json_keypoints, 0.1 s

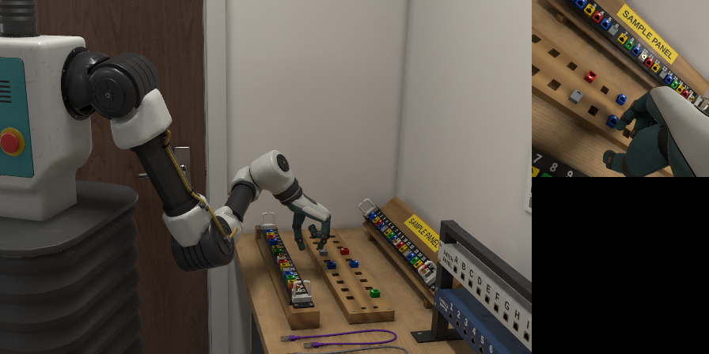R 436 -436 88, 0 0 -100, 42 -91 0, 17, tips 16 24 125, 15 68 125, 7 43 74, -10 41 66, -21 39 60. Base. Camera -981 -706 677, 93 25 -28, 26 -96 1
{"arm": {"points": [436.3, -436.5, 207.8, 427.9, -419.5, 87.9, 443.5, -453.3, 87.8], "thumb": [15.7, 23.5, 125.0], "index": [15.3, 68.4, 125.5], "middle": [6.5, 43.2, 74.1], "ring": [-10.2, 40.7, 66.1], "little": [-21.2, 39.1, 59.6]}, "base": [0.0, 0.0, 0.000]}

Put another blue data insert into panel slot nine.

{"arm": {"points": [449.9, -477.3, 191.3, 442.0, -461.0, 71.3, 457.2, -493.8, 71.3], "thumb": [15.4, 24.2, 124.9], "index": [15.3, 68.0, 125.4], "middle": [6.4, 43.4, 73.7], "ring": [-10.3, 40.6, 65.8], "little": [-21.2, 39.0, 59.0]}, "base": [0.1, 0.0, 0.000]}
